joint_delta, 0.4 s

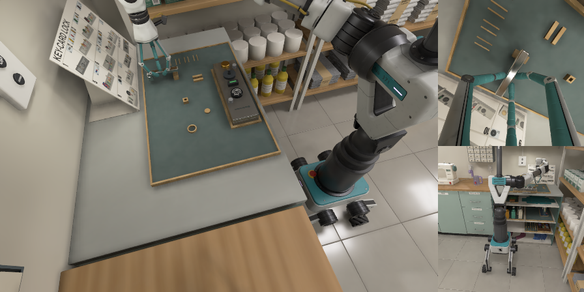R joints 125 48 -113 51 -75 95 90, 705 -438 915, 0 0 -100, 0 100 0, 22, tips 0 -21 199, 14 9 199, -12 8 199. Torso joints 189. Base. Camera 609 313 1466, -7 -53 -84, -97 24 -7

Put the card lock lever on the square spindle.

R506495502492500510497485t500505498i498498499m502495499 B500500500
